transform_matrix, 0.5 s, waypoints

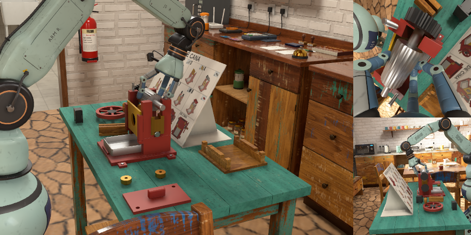R 405 153 157, -42 3 -91, 91 0 -42, 31, tips 0 -55 146, 6 6 144, -3 6 146. Base. Camera -23 -994 540, 38 86 -34, 92 -39 2
matrix: 0.014 0.908 -0.418 0.405 1.000 -0.003 0.027 0.153 0.023 -0.418 -0.908 0.157; gripper: 0.031; thumb: 0.000 -0.055 0.146; index: 0.006 0.006 0.144; middle: -0.003 0.006 0.146
base: 0.000 0.000 0.000

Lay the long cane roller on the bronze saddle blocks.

matrix: 0.014 0.907 -0.420 0.405 1.000 0.000 0.031 0.157 0.028 -0.420 -0.907 0.147; gripper: 0.039; thumb: 0.000 -0.008 0.132; index: -0.031 -0.018 0.102; middle: 0.034 -0.020 0.098
